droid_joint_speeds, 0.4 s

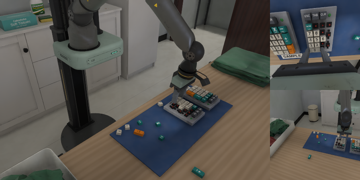R joints 0 51 13 88 -11 51 16, 589 86 45, -14 0 -99, 1 -100 0, 39. Torso joints 522. Base. Camera 978 -572 596, -57 59 -57, 70 71 2

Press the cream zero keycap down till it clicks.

[-0.03, -0.19, -0.05, 0.29, -0.06, -0.43, 0.08, 0.64, 0.000, 0.000, 0.000, 0.000]
